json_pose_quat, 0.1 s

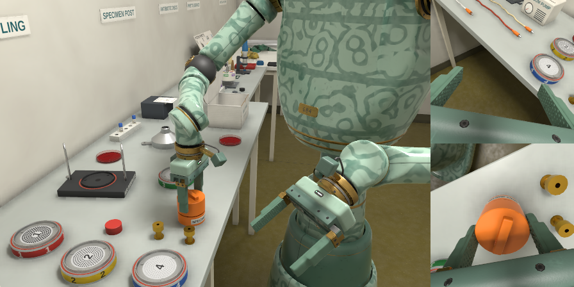R 421 -101 56, 1 0 -100, 85 53 1, 68. L 441 214 136, 84 -15 -52, -16 -99 1, 110. Base. Camera 796 557 523, -52 -76 -39, -82 57 -1
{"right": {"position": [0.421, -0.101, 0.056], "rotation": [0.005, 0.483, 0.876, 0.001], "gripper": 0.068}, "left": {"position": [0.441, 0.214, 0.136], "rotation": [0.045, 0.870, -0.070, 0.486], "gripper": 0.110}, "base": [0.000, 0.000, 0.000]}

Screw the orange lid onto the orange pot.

{"right": {"position": [0.420, -0.102, 0.051], "rotation": [0.003, 0.499, 0.867, 0.005], "gripper": 0.080}}
